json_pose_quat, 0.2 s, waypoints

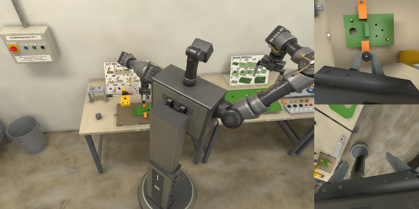R 408 -284 652, 0 0 -100, 0 -100 0, 110. L 258 509 74, -30 -17 -94, -48 88 0, 27. Base. Camera -694 -362 1341, 56 42 -71, 63 -78 3
{"right": {"position": [0.408, -0.284, 0.652], "rotation": [0.001, -1.000, 0.000, -0.001], "gripper": 0.110}, "left": {"position": [0.258, 0.509, 0.074], "rotation": [0.170, 0.245, -0.954, 0.043], "gripper": 0.027}, "base": [0.000, 0.000, 0.000]}

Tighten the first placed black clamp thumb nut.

{"right": {"position": [0.409, -0.285, 0.651]}, "left": {"position": [0.259, 0.507, 0.074], "rotation": [0.175, -0.002, -0.984, -0.001], "gripper": 0.023}}
